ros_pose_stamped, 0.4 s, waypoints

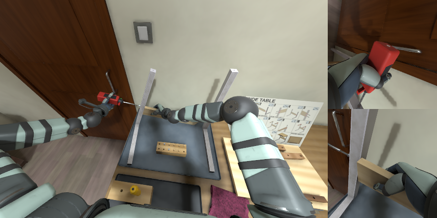R 589 129 154, 6 74 -68, 100 1 10, 10, tips 13 24 104, 18 46 105, 3 48 105, -10 49 102. L 598 353 277, 90 -32 31, -42 -36 84, 9, tips 18 -26 100, 18 -51 104, 3 -46 100, -10 -53 101. Base. Head 6 48. Camera 133 10 700, 67 6 -74, 10 -100 0
right_pose: {position: {x: 0.5889, y: 0.1291, z: 0.1539}, orientation: {x: -0.628, y: -0.665, z: -0.313, w: 0.254}}
right_gripper: {position: 0.0098}
right_thumb: {thumb_x: 0.0129, thumb_y: 0.0242, thumb_z: 0.1039}
right_index: {index_x: 0.0179, index_y: 0.0457, index_z: 0.1047}
right_middle: {middle_x: 0.0032, middle_y: 0.0475, middle_z: 0.1052}
right_ring: {ring_x: -0.0099, ring_y: 0.0487, ring_z: 0.1018}
left_pose: {position: {x: 0.5976, y: 0.3526, z: 0.2771}, orientation: {x: 0.548, y: 0.211, z: 0.616, w: 0.526}}
left_gripper: {position: 0.0090}
left_thumb: {thumb_x: 0.0175, thumb_y: -0.0265, thumb_z: 0.1005}
left_index: {index_x: 0.0182, index_y: -0.0507, index_z: 0.1037}
left_middle: {middle_x: 0.0031, middle_y: -0.0455, middle_z: 0.1005}
left_ring: {ring_x: -0.0099, ring_y: -0.0529, ring_z: 0.1008}
base: {forward: 0.0000, left: 0.0000, turn_left: 0.000}
head: {pan: 0.097, tilt: 0.835}

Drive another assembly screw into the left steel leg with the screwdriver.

right_pose: {position: {x: 0.5892, y: 0.1296, z: 0.1527}, orientation: {x: -0.632, y: -0.658, z: -0.318, w: 0.255}}
right_gripper: {position: 0.0000}
right_thumb: {thumb_x: 0.0216, thumb_y: 0.0702, thumb_z: 0.0728}
right_index: {index_x: 0.0157, index_y: 0.0200, index_z: 0.0887}
right_middle: {middle_x: 0.0039, middle_y: 0.0343, middle_z: 0.0979}
right_ring: {ring_x: -0.0095, ring_y: 0.0407, ring_z: 0.0982}
left_pose: {position: {x: 0.5958, y: 0.3630, z: 0.2807}, orientation: {x: 0.549, y: 0.211, z: 0.615, w: 0.525}}
left_gripper: {position: 0.0000}
left_thumb: {thumb_x: 0.0202, thumb_y: -0.0615, thumb_z: 0.0825}
left_index: {index_x: 0.0152, index_y: -0.0194, index_z: 0.0885}
left_middle: {middle_x: 0.0032, middle_y: -0.0432, middle_z: 0.0994}
left_ring: {ring_x: -0.0090, ring_y: -0.0478, ring_z: 0.0993}
